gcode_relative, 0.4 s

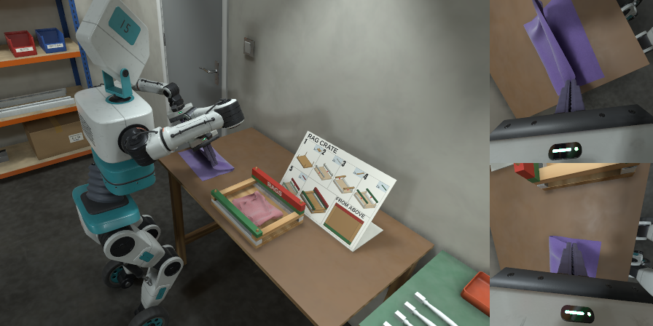R 407 -109 76, 33 -9 -94, -93 13 -34, 2. L 427 132 80, 24 -27 -93, -88 34 -33, 2. Base. Camera -269 -1211 941, 51 66 -56, 81 -59 4

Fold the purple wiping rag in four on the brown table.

T1 G91 G1 X-38.9 Y2.1 Z-45.4 A1.8 B-2.3 C-1.7 S0.0
T2 G91 G1 X-37.4 Y1.5 Z-48.1 A3.8 B-2.8 C-3.7 S3.6
